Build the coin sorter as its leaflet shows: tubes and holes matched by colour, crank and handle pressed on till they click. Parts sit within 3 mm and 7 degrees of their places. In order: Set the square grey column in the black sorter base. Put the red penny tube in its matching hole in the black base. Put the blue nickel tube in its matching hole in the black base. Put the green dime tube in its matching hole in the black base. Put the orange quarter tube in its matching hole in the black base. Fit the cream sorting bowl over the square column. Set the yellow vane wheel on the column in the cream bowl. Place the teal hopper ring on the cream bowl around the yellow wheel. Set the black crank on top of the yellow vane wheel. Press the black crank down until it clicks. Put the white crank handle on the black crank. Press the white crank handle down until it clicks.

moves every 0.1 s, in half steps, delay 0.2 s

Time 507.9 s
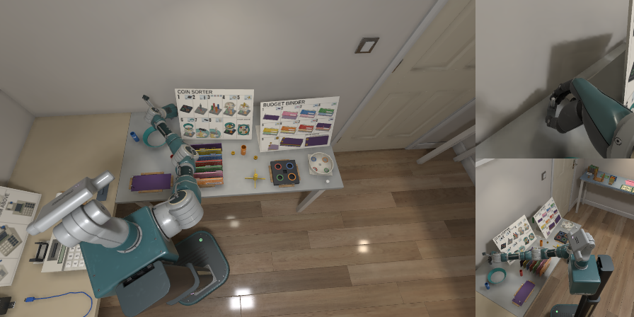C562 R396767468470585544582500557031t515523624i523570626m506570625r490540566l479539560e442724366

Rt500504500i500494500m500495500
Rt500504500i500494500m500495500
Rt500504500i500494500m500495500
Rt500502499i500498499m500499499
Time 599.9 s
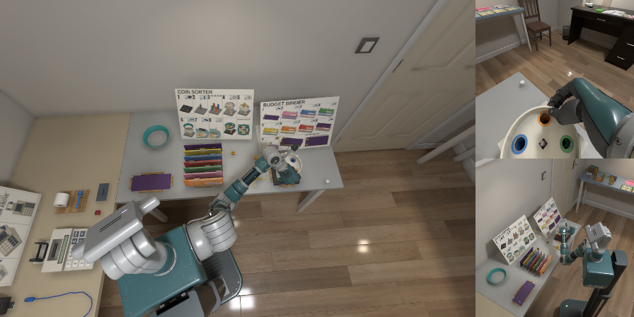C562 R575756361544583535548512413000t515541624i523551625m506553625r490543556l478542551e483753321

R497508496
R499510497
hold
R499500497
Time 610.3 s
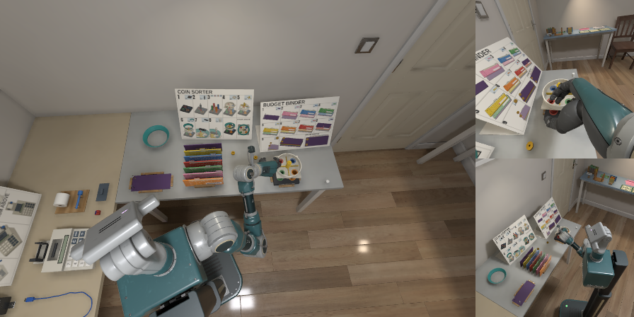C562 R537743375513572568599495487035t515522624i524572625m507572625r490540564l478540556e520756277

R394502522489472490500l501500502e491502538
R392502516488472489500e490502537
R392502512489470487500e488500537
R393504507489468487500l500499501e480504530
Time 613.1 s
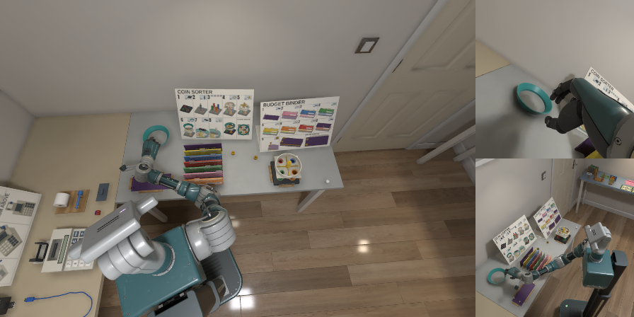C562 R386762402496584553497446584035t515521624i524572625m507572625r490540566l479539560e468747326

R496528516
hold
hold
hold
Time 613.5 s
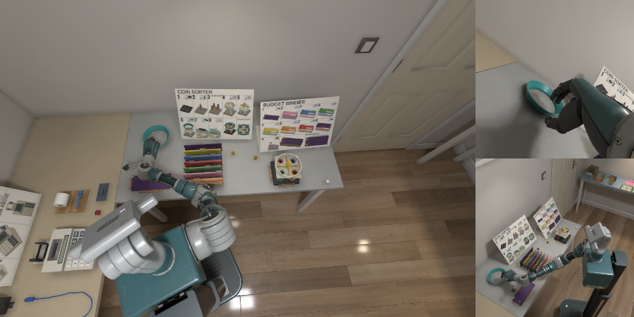C562 R382771408495584554494445584035t515521624i524572625m507572625r490540566l479539560e464745327

hold
hold
R497508501t500505500i500495500m500495500
R496518507i500490500m500490500
R496526512499502502500t500505500i500495500m500495500
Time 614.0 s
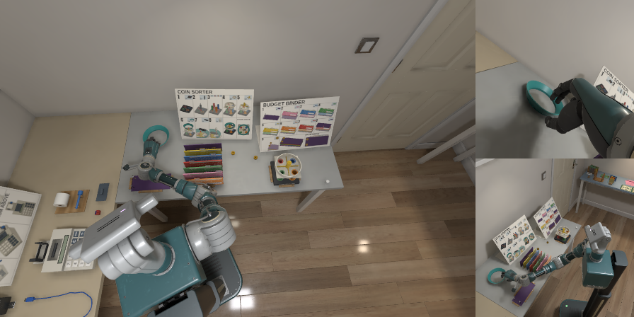C562 R382771408495584554494445584035t515521624i524572625m507572625r490540566l479539560e464746327

R496530516t500505500i500495500m500495500
R497528514t500504500
R499520511t500502500i500499500m499500500
R500510504t500505499i499497499m500498499r500500499l500500499
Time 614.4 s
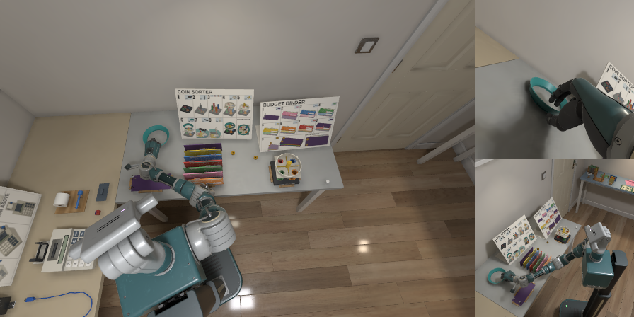C562 R381777411495584554495446584020t515528624i524564625m507564625r490540566l479539560e461745327

Rt500502500i500499500m500499500r500499500
R499500497t500503499i500498499r500500499
Rt501508498i500496499m500496499r500500498l501501498
Rt500501500i500498500m500498500r500500501l501500500
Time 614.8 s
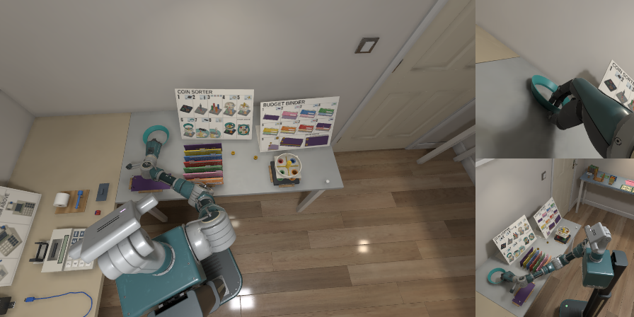C562 R381779412495584554495446584015t515532624i524561625m506562625r490540566l478539559e460744327

Rt500501501i500498501m500496500r500500501
Rt499500501i500498501m500497501
Rt500502500i500496500m500496500l500500501
Rt500504500i500495500m500501500
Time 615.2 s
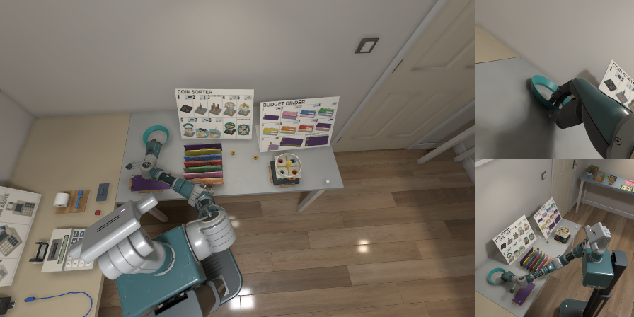C562 R381779412495584554495446584009t515535624i524559625m506559625r490540566l479539559e460744327

Ri500495500
Rt500503500i500499500
Rt501510497i498494498m500494498r500500499l500500499
Rt502522491i497488495m499487495r500500497l500500497
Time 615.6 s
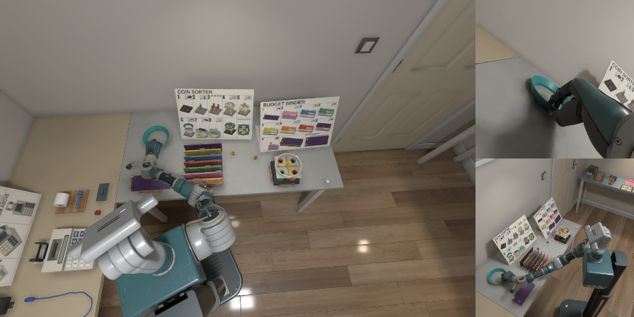C562 R381779412494584554495446584005t515537624i524555626m506559625r490540566l479539560e460744327

Rt504530484i496483492m499484492l501500497
R499494497r500500497
R499470497t504530485i496482492m498486493r500500497l501501497e505494512
R505444496
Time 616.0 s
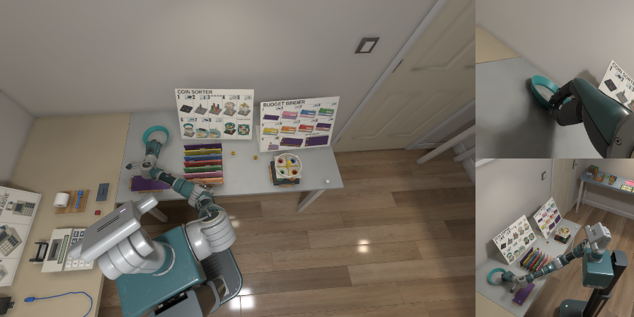C562 R381779412495584554495446584000t515540623i523555625m507555624r490540563l479539557e460744327

R522422489503504499500i499482492r500500497l500500498
R541412478503510499500i502479490m502488494r500500497l500500498
R559414472504512500500t503528486i503477490m503490495l500500498
R573424468504510500500e556512500
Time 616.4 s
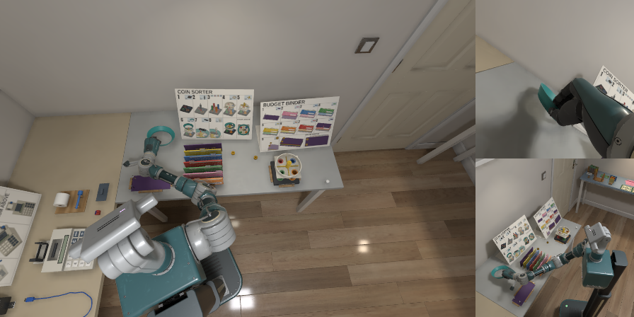C562 R385767411496584555497445583000t516541623i516557626m502552623r490540560l479539554e464744329

R584434469504510500500t500529485i496481491m501487492r500501498l500501499e565512500
R588442469504510500500e566512498
R593450469505510498500
R596452471505510498500t500528485i503481491r499501499l500501499
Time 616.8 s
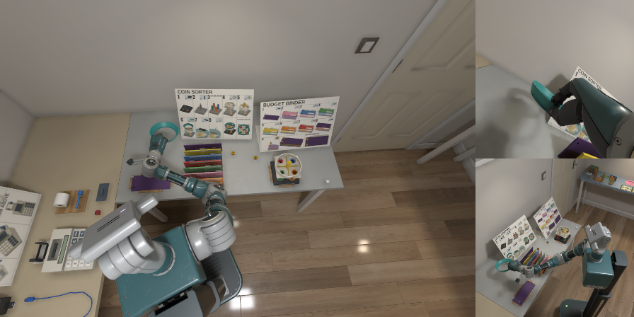C562 R401751405499582557503443582000t517541623i518555626m507554625r491540558l479540552e475747329

R598458472505510498500t499528485i503480490
R601462471505510498500
R602466472505512498500i499482492r500502499e579496487
R602468472505514498500e577492486
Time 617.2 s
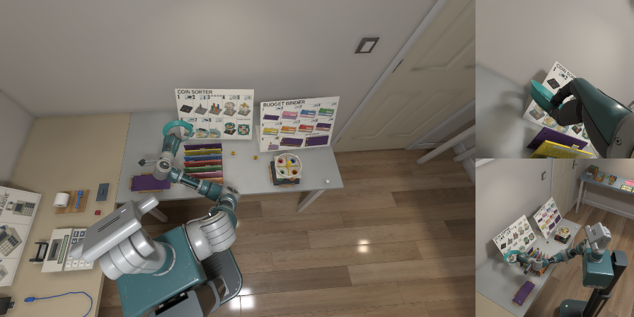C562 R422742399503580560508440580000t517540623i521554625m508554625r490541556l478541551e490749327

R603472475505516498500e574490482
R603476475505518498500i502480491e573490477
R603478475505520498500e571488476
R604478473505522498500e567486474
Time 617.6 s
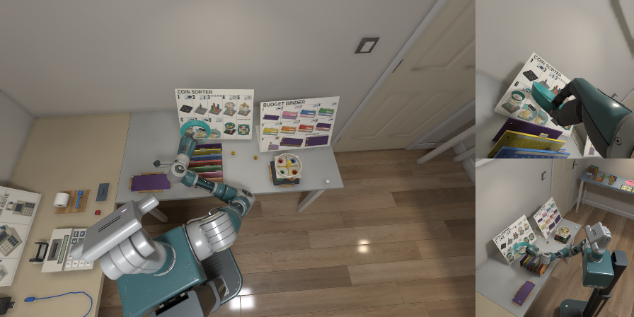C562 R445735394510578562516437576000t515540623i518554625m507554624r490543556l478541551e507748323

R604482473506526497500t499528486i500482492m497485492e566484473
R603484475506528497500e559484470
R602486476506530497500i500481491e537504450
R603488475504532497500i502480490m499488493e514526430
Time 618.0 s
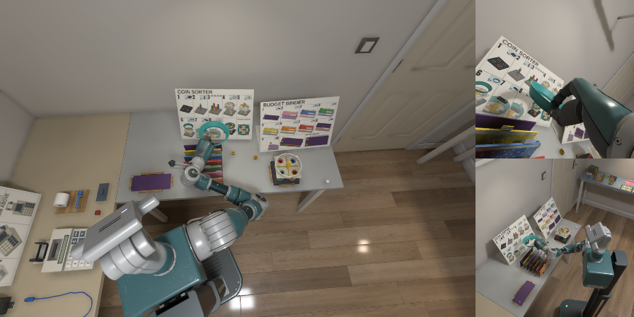C562 R468731388521575562528434570000t515540623i517554625m507554624r490543556l478541551e522745317

R602490472504534497500i501481491m498487493e495538419
R604492473505534496500i497488495m497484491e486536418
R606496474505536496500i498491496m497482490e495522432
R605498476505536496500t504529486i498487494m502485491e493518440
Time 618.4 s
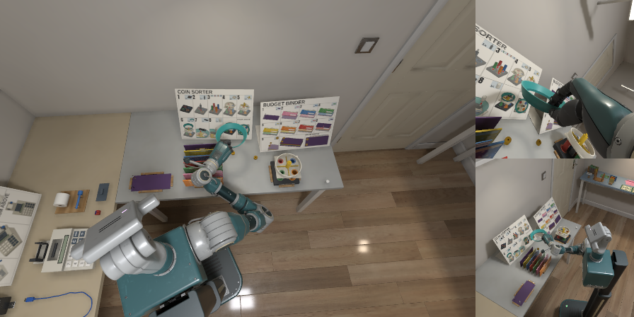C562 R490729383536573558542432560000t512540623i523552625m504556626r490543556l478541551e526748304

R605500476503536495500e500510448
R605506471503536495500i497489495m500483491e514500455
R605508471502534496500t505529486i497488494m504486492e526492459
R605512471502530496500e525488457
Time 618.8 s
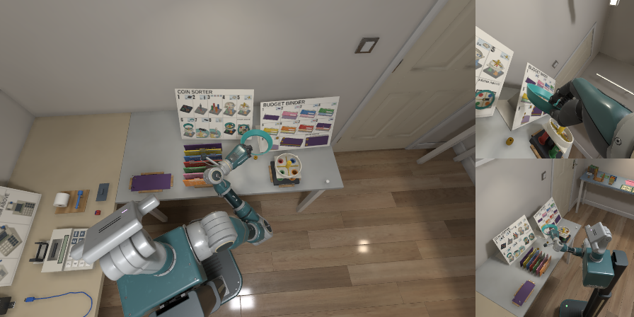C562 R514728378551571548554430546000t511540623i524553625m501555625r490543556l478541551e525752291

R602520469502528496500i496489495m499483490e524488449
R598530467502524496500m498481489e521488446
R588546469502520496500e514490442
R571560471502516496500t506528487i497487495e504492444
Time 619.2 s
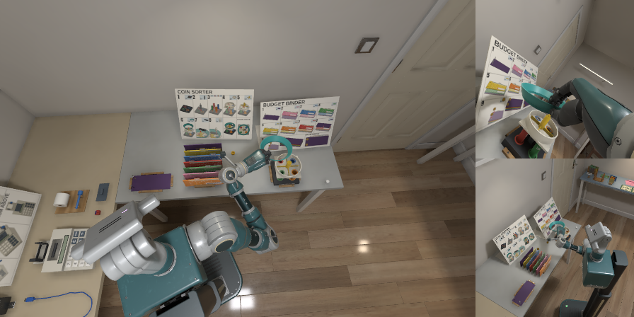C562 R537732372562570537561428533000t511540623i524553625m507557626r490543556l478541551e530750282

R541562481501510498500e497498458
R516552490499506497500e494502477
R502530496
R498510499t507528486
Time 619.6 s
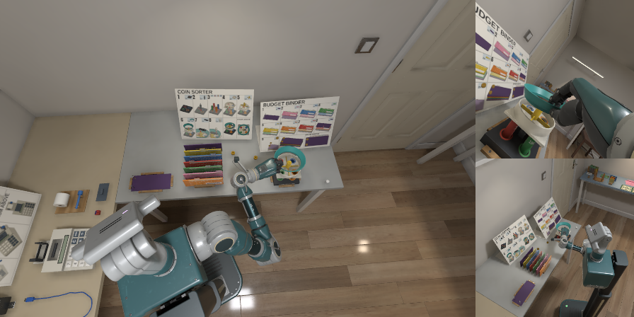C562 R550744367566568531563427526000t512540623i525553626m505556626r490543556l478541551e532749270

hold
hold
R499506497509500500500
R500514496515500501500
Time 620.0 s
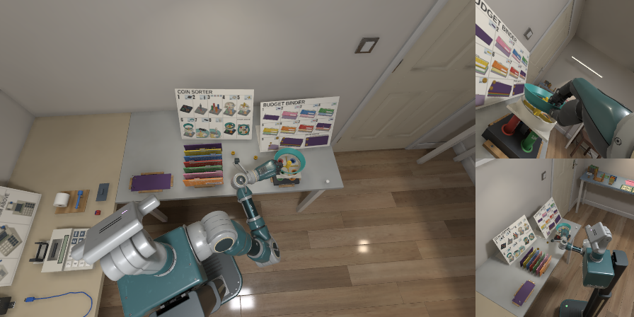C562 R550747367567568530563427526000t512540623i525553626m505556625r490543556l478541551e531749269

R499518493519498503500t508528486i495486493
R500516491517498502500
R500508496512500499500
Ri497483492m500483490
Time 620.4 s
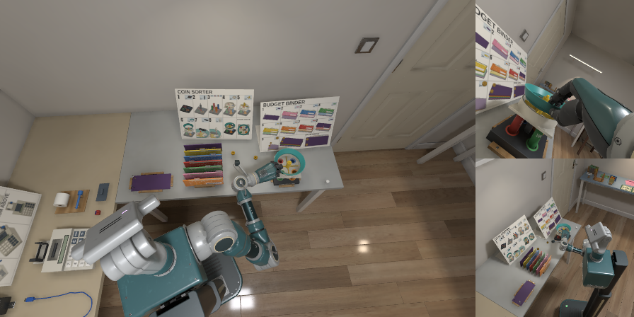C562 R550750367565565538564425519000t512540623i523554626m505556625r490543556l478541551e530750266

R498500499
hold
R498498499i495485493
R496498503498500499500
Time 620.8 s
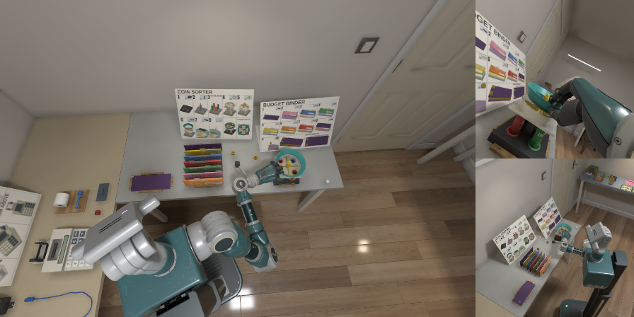C562 R551750366566564540564425516000t514540623i526554626m504555625r490543556l478541551e529750264

R497500505494500499500
R497500505492500498500
R497500505493500496500
R495500504495500497500t508529486i494484493
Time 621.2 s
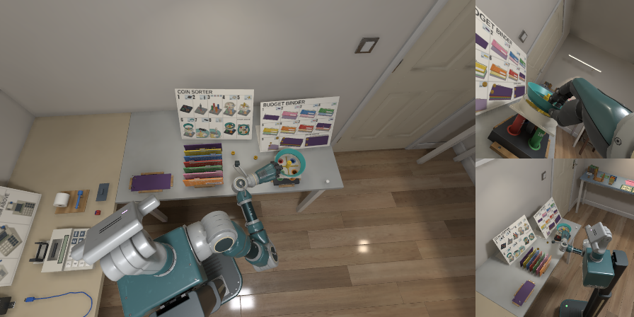C562 R550751367566565538563425518000t514540623i526554625m504555625r490543556l478541551e529750265

R495500504495502497500
R495500504493502496500
R495502504492500498500i495482492
R496504503
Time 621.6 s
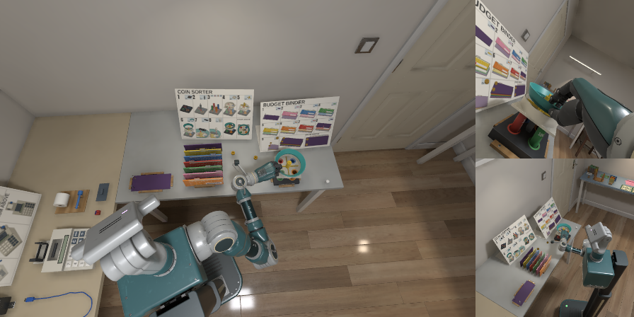C562 R550751368568565534562424521000t514540623i524555626m504554625r490543556l478541551e529750267

R497506501
R498510499i500480490m501487492e504496500
R498514499
hold
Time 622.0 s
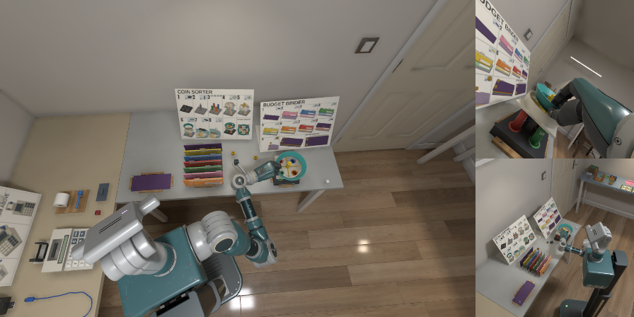C562 R550752369568566532562425524000t515540624i518555626m504552624r490543556l478541551e529751269

Rt504529485i498481491
hold
Rt503529486i497483492
Ri494486493m499486491
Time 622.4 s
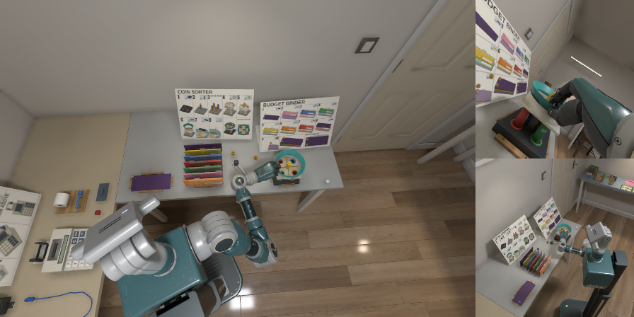C562 R550754369568566532562425524000t517539624i525554625m506553624r490543556l478541551e529750268

hold
hold
Rt505530485i497483492m503488493
Rt504530485i498482492m503490495
